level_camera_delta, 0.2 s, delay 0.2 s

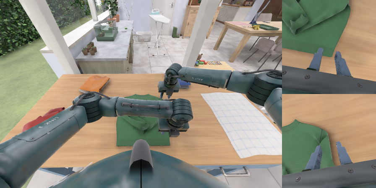R 152 471 455, -1 98 18, 100 1 1, 37. L 124 471 222, 0 99 14, 100 0 1, 31. Base. Head 0 45. Camera 1366, 0 70 71, 100 0 0

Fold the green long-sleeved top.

R489525500500500500500 L519529500500500500500 B500500500 E500500
